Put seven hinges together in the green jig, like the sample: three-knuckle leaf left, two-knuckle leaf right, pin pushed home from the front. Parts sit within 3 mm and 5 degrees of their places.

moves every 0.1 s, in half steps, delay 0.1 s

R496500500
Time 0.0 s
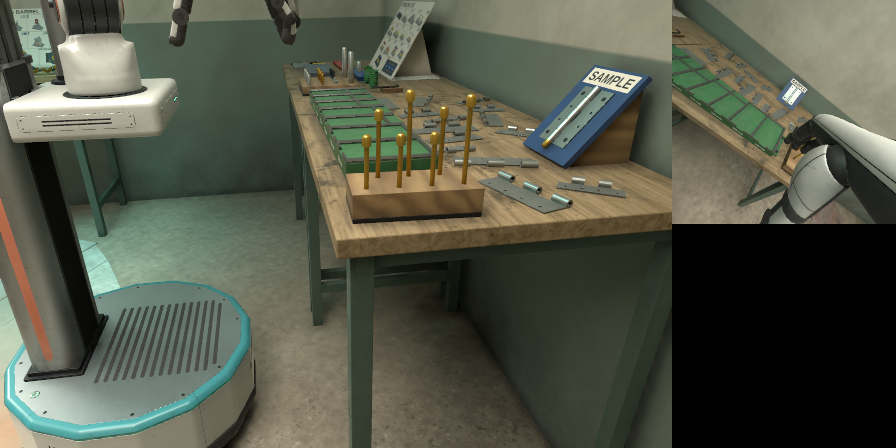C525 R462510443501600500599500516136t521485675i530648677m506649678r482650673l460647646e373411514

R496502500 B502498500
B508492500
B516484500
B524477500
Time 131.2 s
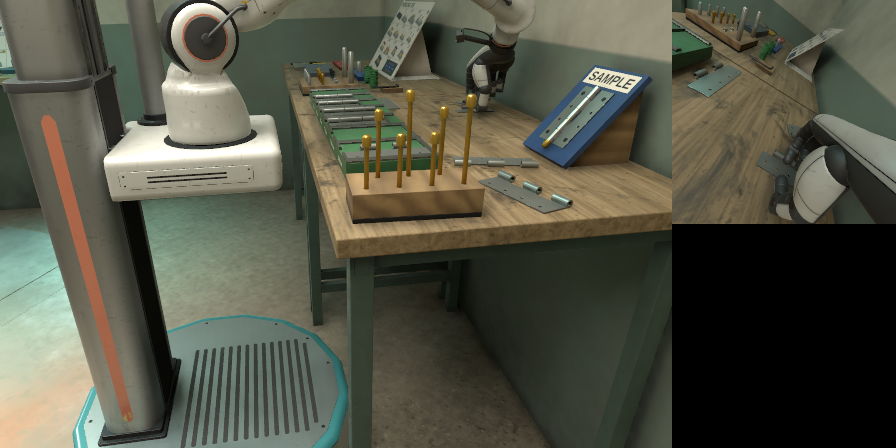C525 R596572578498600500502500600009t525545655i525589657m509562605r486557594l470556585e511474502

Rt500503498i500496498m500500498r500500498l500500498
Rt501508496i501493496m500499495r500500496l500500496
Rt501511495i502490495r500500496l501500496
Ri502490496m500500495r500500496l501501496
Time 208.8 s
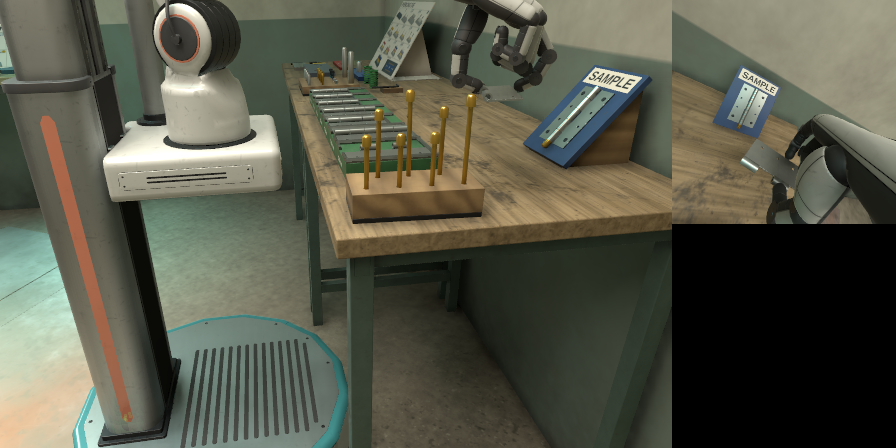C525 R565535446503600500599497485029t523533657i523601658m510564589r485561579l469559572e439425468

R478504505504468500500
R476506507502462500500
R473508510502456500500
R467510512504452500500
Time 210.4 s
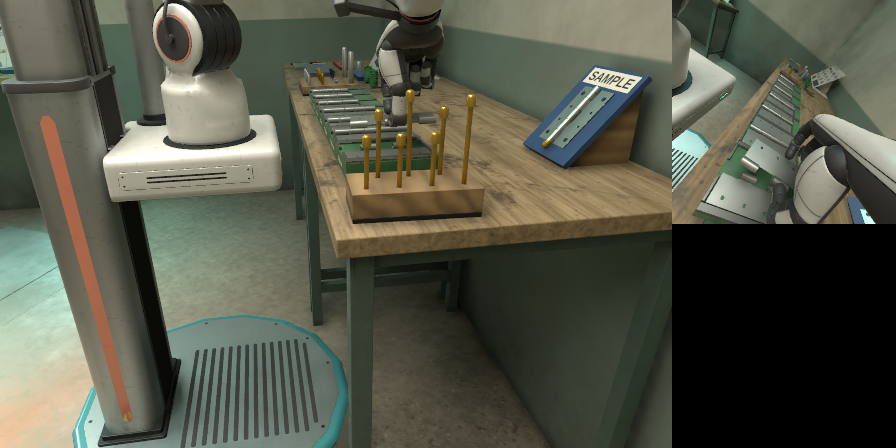C525 R524551464500600507495493600029t523533657i523601658m510564589r485561579l469559572e456427460

R490522501
hold
hold
hold
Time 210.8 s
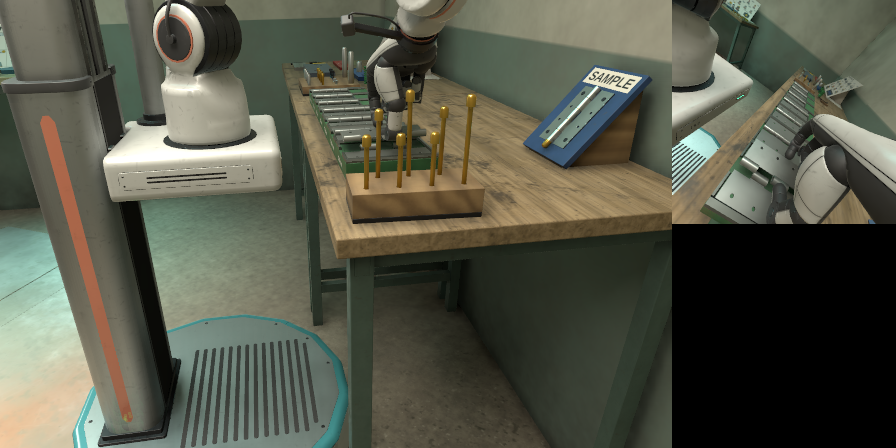C525 R521556465497600507486492599029t523533657i523601658m510564589r485561579l469559572e461428458

R498500498
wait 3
Ri503480491
hold
R498502496500498500500
R498506496498496502500
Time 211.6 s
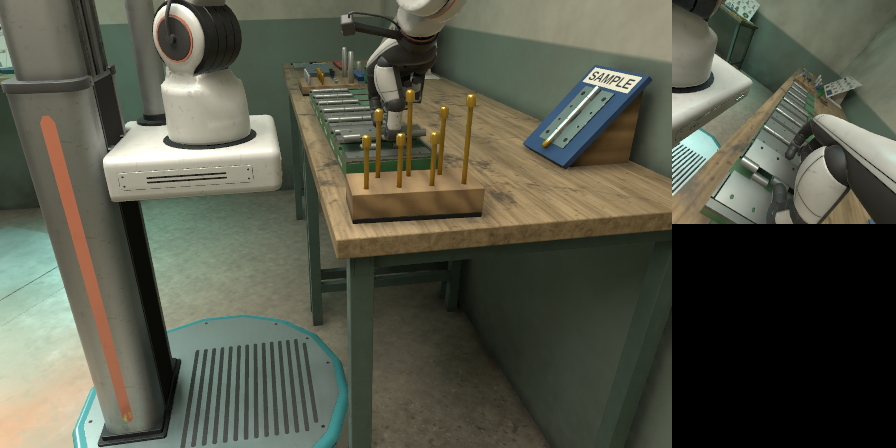C525 R521556466497600507486492599029t523533657i523601657m510564589r485561579l469559572e461428458

R498512496
R500514498
R498514498
R498512498500500500500
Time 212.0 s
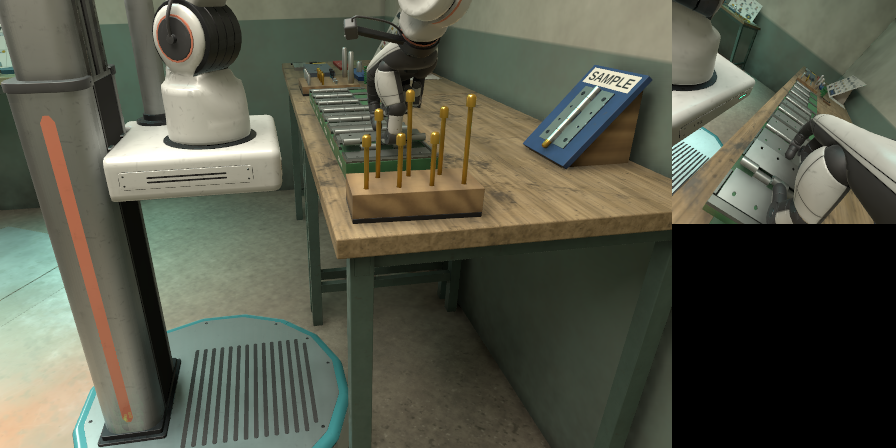C525 R521559465495600506485493599029t523533657i523601657m510564589r485561579l469559572e463428458

R498510496
R500508496t500514496i503484493
R498502496t500505499i501494498
R498494498t500500501i500500501
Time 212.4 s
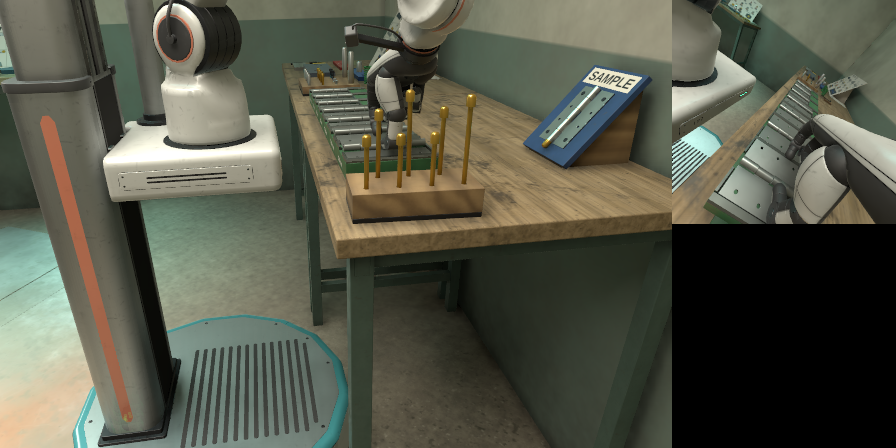C525 R521561465495600506485493599029t523533657i523601657m510564589r485561579l469559572e465429457

R498490498t498499502i499501503
R498492498t499498504i499502504
R498496496t498496507i499504507m500499503r500499502l500499502
R498496496t498497504i499504506m500498509r500498506l501497504
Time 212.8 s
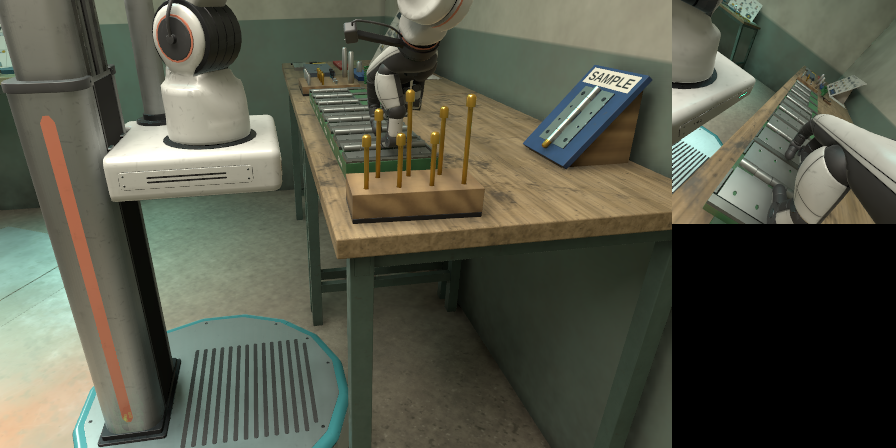C525 R521559465495600506485493599032t521531660i522603661m510564589r485561580l469559572e463428458

R500494498t499498502m500497511r500498505l501497508
R500490498t500498501m499499510r500498509l501499505
R498484496m499500507l501500503
R498476496t501498501m499501505r500499507l501500502
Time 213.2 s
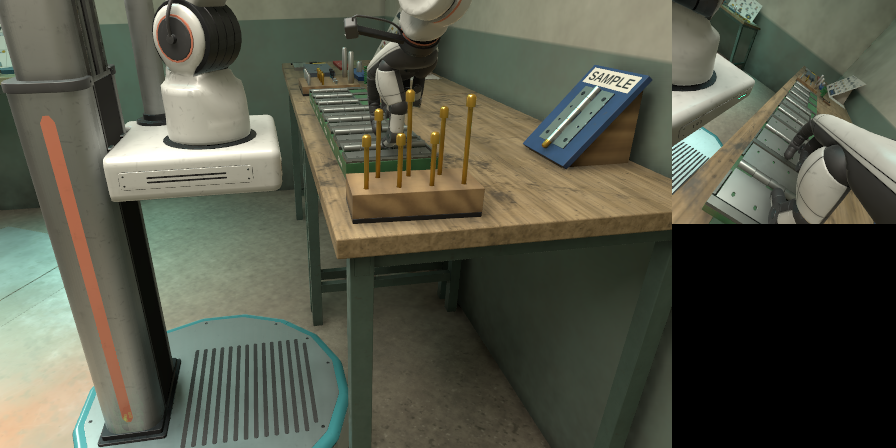C525 R521557465495600506485493599035t520528664i521607666m509561601r486558588l469556580e462428458

R498470498m500500503r500500503l501500502
R498468498r500500503l500500502
R498474498l500500503
R500482496
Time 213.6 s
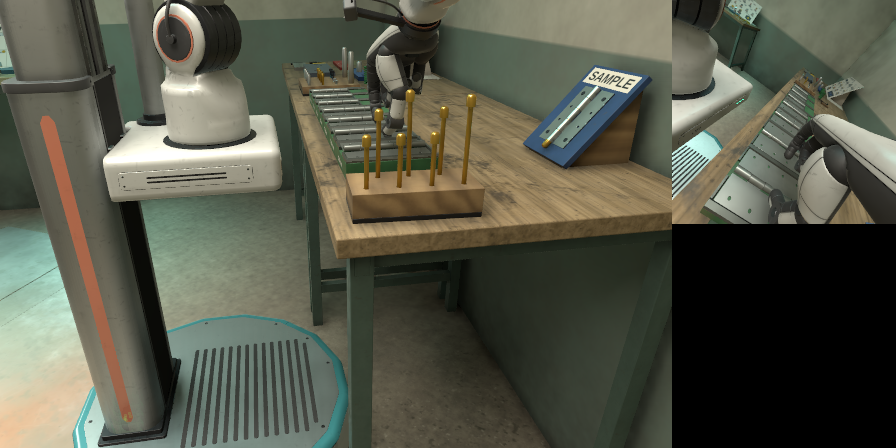C525 R521551465496600506485493599037t521526665i521607666m509562605r486557593l469556582e458427460

hold
Rl501499501
R498502498
hold
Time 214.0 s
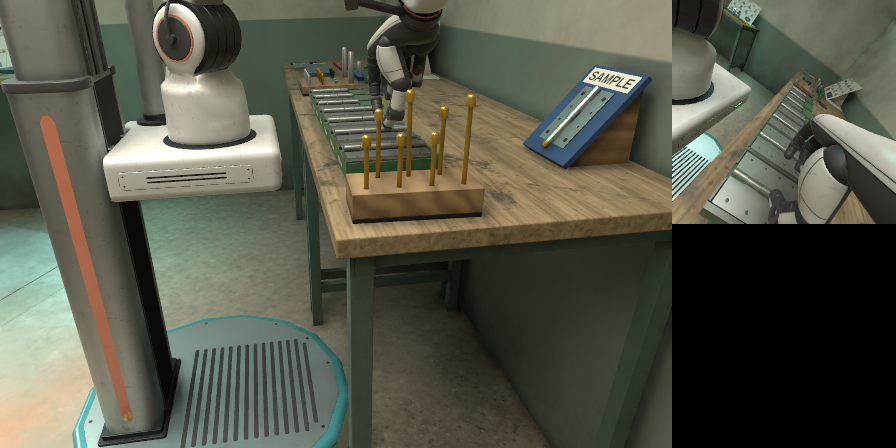C525 R521549465495600506485493599037t521526665i521607666m509562605r486557594l469556584e457427460

R496500496
R488490495
R478480493
R467476492
R459480490
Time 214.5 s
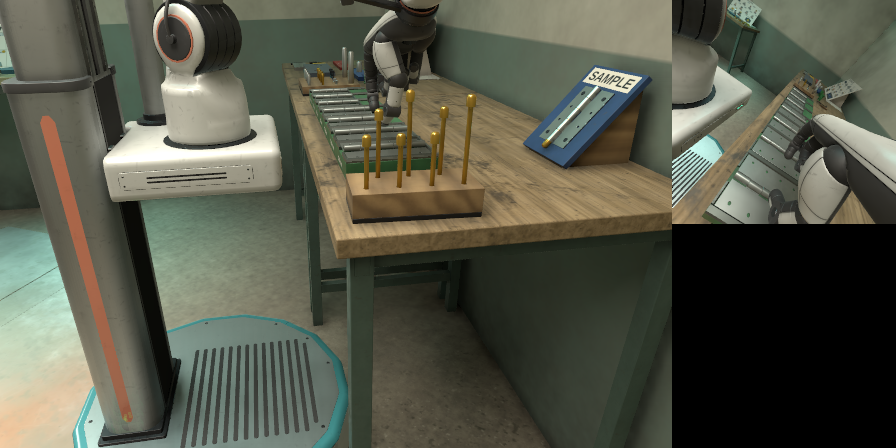C525 R519546465496600506485493599037t521526665i521607666m509562605r486557594l470555585e454426462

R463486492
R474490493
R486496493
hold
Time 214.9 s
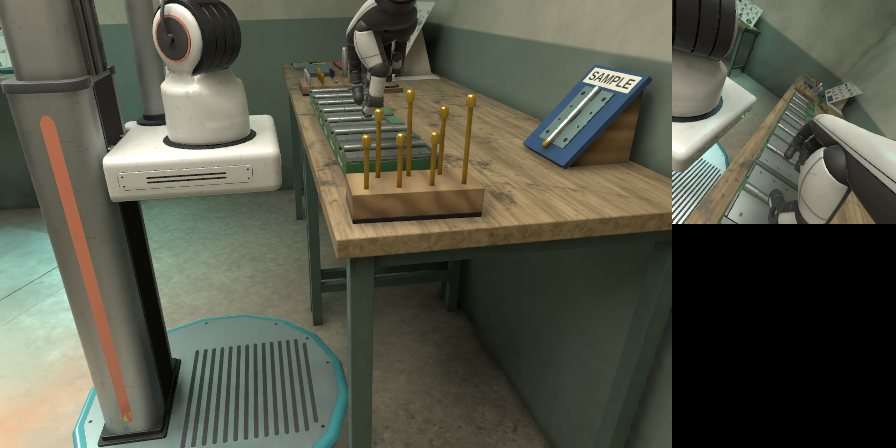C525 R512543464496600506485493599037t521526665i521607666m509562605r486557594l470555585e446425464

hold
hold
B497498500
B488493500
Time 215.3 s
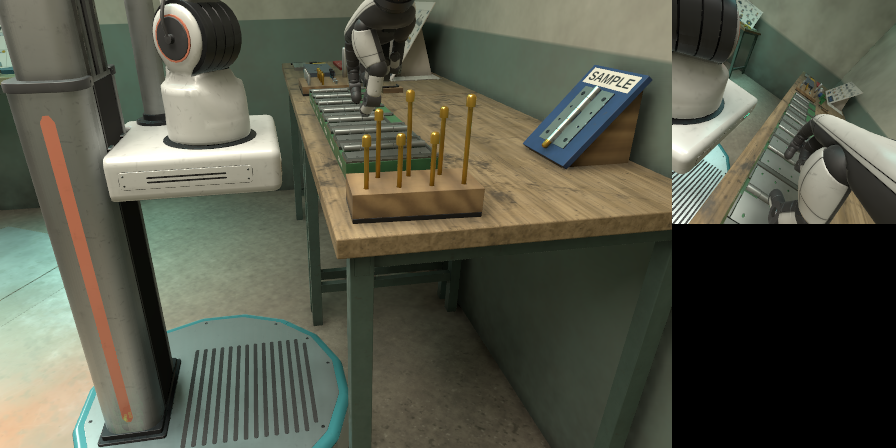C525 R511543464495600506485493599037t521526665i521607666m509562605r486557594l470555585e446425464

B476485500
B464477500
B456472500
B453471500
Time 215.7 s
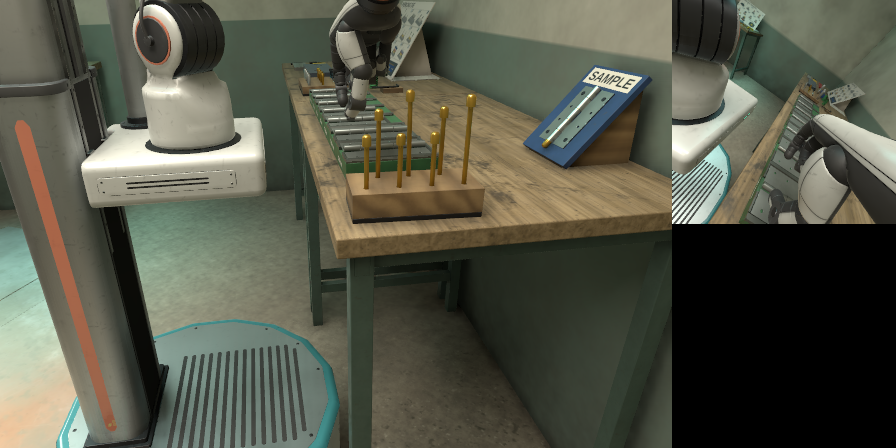C525 R502543455495600506485493599037t521526665i521607666m509562605r486557594l470555585e438425457

B456473500
B463477500
B473483500
B486491500
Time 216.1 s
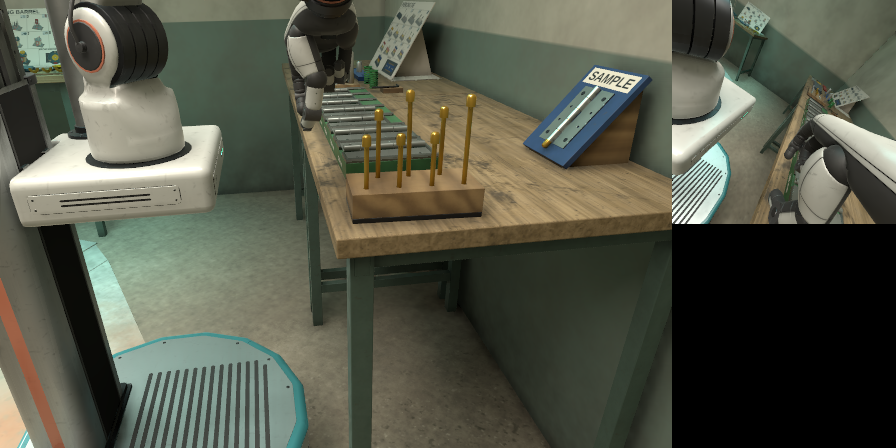C525 R486543441495600506485493599037t521526665i521607666m509562605r486557594l470555585e422425442

hold
hold
hold
hold
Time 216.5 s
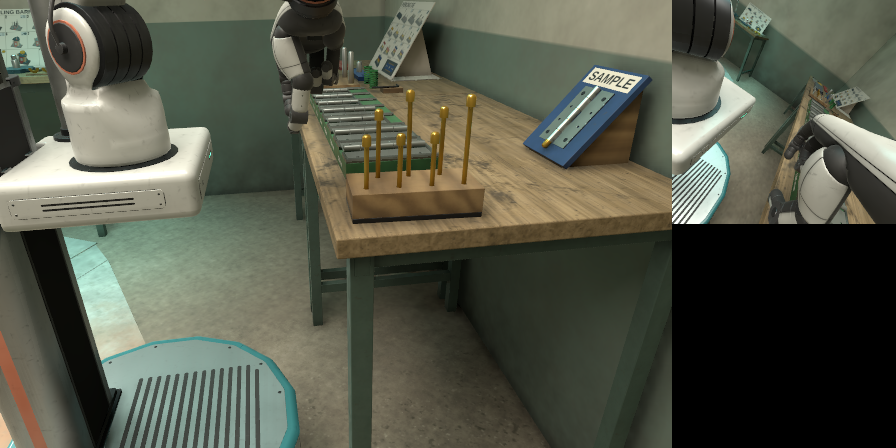C525 R483543439496600507485493599037t521526665i521607666m509562605r486557594l470555585e419425439

hold
hold
hold
R502502498
R502512498e498510500
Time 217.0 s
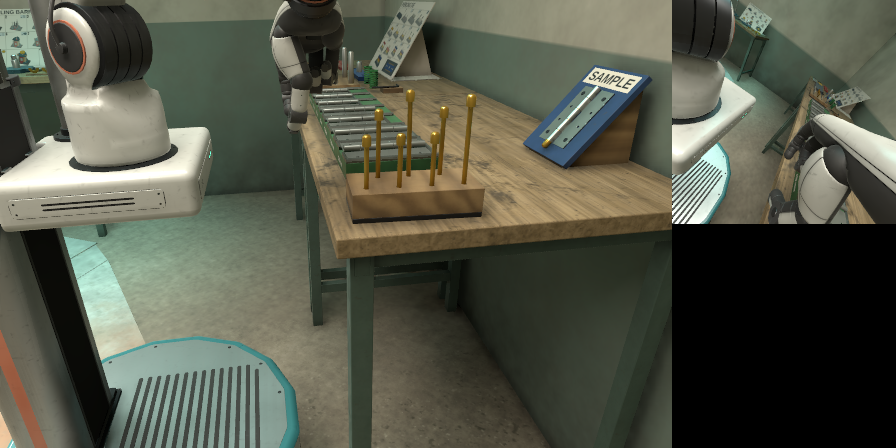C525 R483543439496600506485493599037t521526665i521607666m509562605r486557594l470555585e419425440

R502526498e498526500
R502540500e500538500
R502550500e504542498
R502552498e504542498
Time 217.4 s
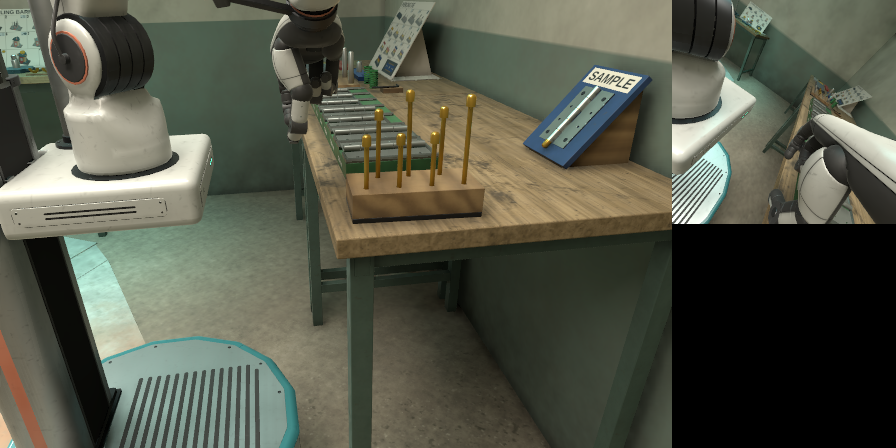C525 R482548439496600506485493599037t521526665i521607666m509562605r486557594l470555585e419430440

R502546498e502540500
R502542498e498540500
R502538498e496540502
R504538498e496540502
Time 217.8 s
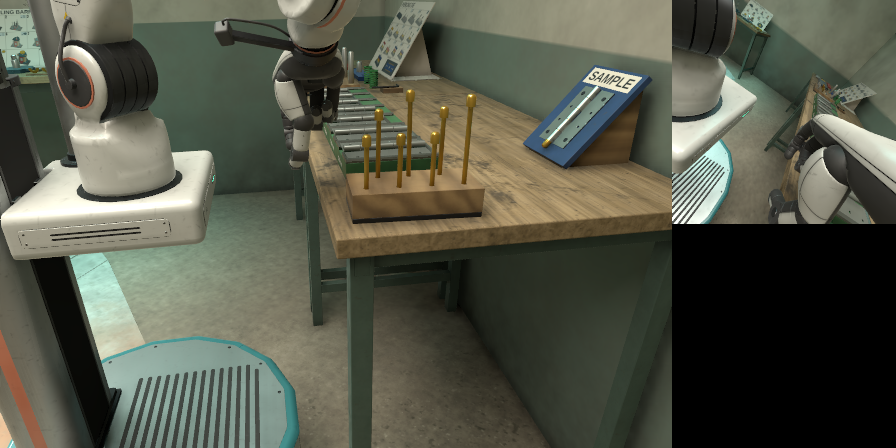C525 R482559439495600506485493599037t521526665i521607666m509562605r486557594l470555585e420441439

R504540498e498540502
R502542500e498542500
R502534500e494540502
R502520498e490532505
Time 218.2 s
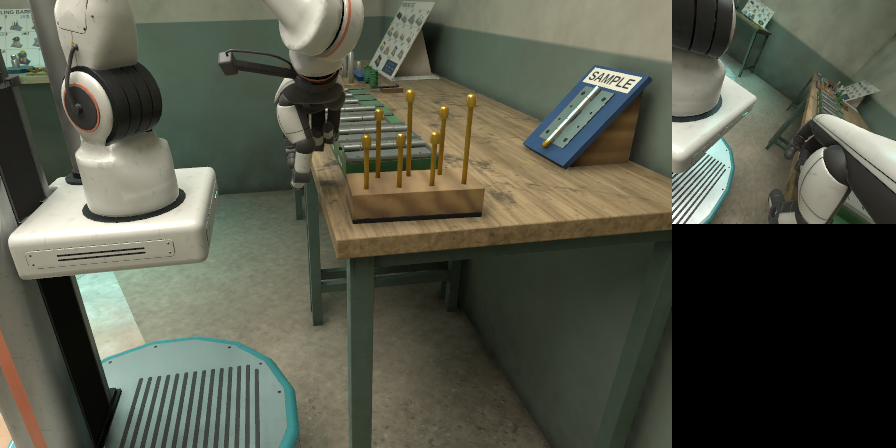C525 R483567439495600506485493599037t521526665i521607666m509562605r486557594l470555585e420448439

R502508498
hold
hold
hold
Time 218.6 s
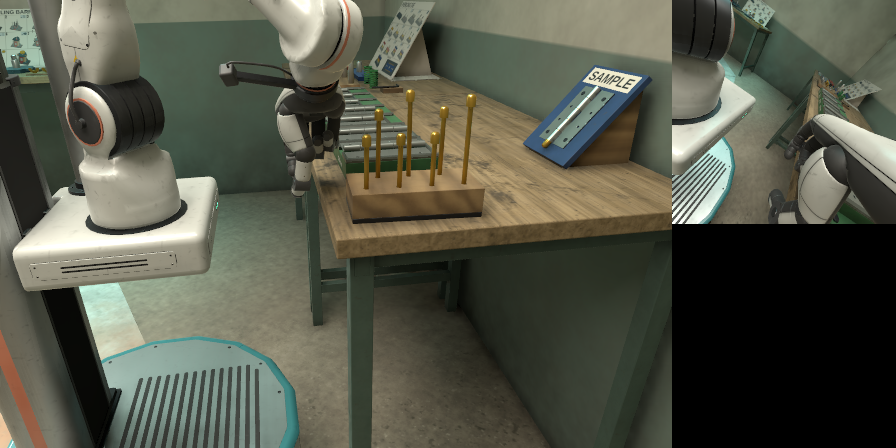C525 R483569439496600506485493599037t521526665i521607666m509562605r486557594l470555585e419452440

hold
R503484490491510511500t501505492i501495491
R505464480479522521500t502511490i502490490
R508444471470536530500t502511491i502489492
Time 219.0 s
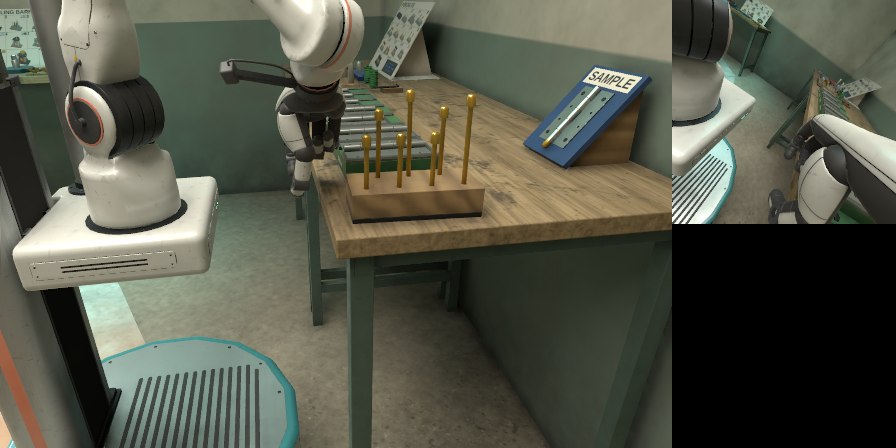C525 R482568438493600504488495599034t522528663i522605664m509562605r486557594l470555585e418452440

R508430467462548534500t502509496i502490498
R512416469458558534500i501494500
R514412471456562531500i501496500
R515412475453568527500t500503500
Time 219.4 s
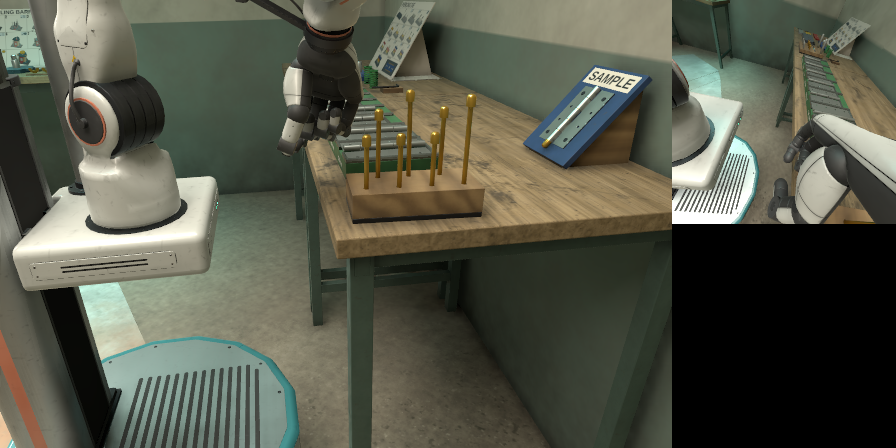C525 R482550430464592484525526593015t524540654i525592657m509561605r486557594l470555585e412451443

R515414479451572523500t500501499i500496498m500500499r500500499l500500499
R517420483451574521500t500499500i500499500m500500501l501500500
R521426485449576519500t500499500i500499500m500500501
R525438487449574515500t501505498i501495498m500500498r500500497l501501498
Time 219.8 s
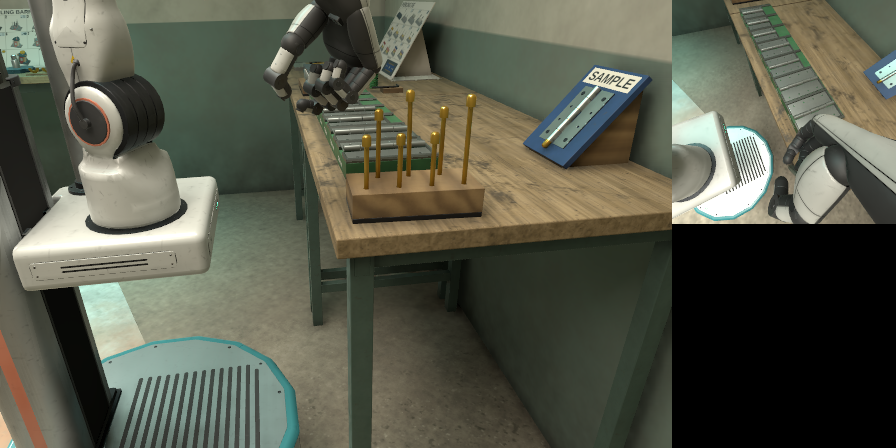C525 R484533426441578480556557560012t524542654i525589656m509561605r486557594l470555584e409451444

R529448488449572513500t500501500i500499500m500501500r500500501l500501500
R535462488445572513500t500501501i499501501r500500501l500500501
R543478490443570513500i499503501
R554498493439564512500m500500501
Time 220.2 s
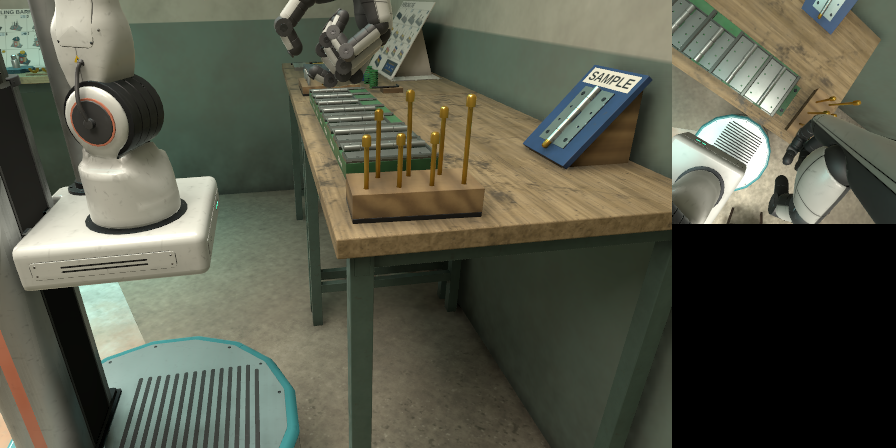C525 R488520424425566491566575497011t525543654i525588656m509562605r486557594l470556584e414451443

R560516495433558512500
R564528498430554508500
R566534504430554500500
R558530505433554488500
